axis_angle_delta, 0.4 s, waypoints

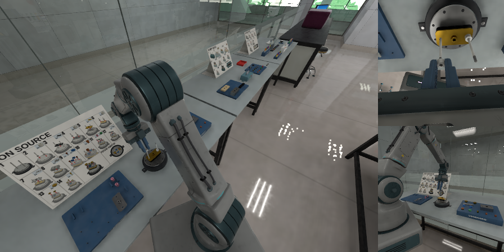R 444 171 145, -33 -15 -93, 50 -87 -4, 12. Base. Camera -1 120 698, 65 -26 -71, -37 -93 0

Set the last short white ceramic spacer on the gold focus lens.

position: 0.0 -0.1 -0.9; rotation: 0.85 0.53 -0.02 2.5; gripper: 0.8
base: 0.0 0.0 0.0
